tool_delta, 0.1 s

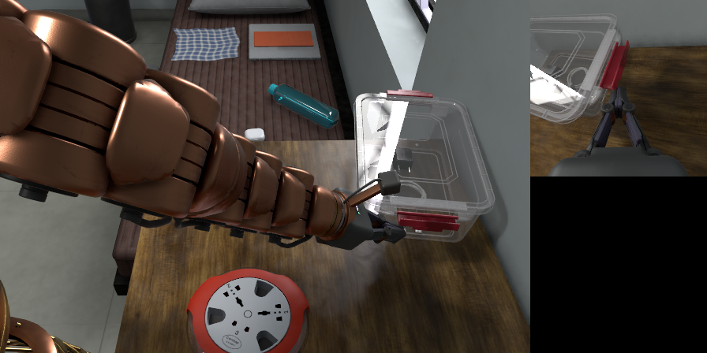R 197 559 438, 79 57 23, 19 14 -97, 0. Camera 641, 0 71 71, 100 0 0

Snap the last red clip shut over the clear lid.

R512500492501500492500
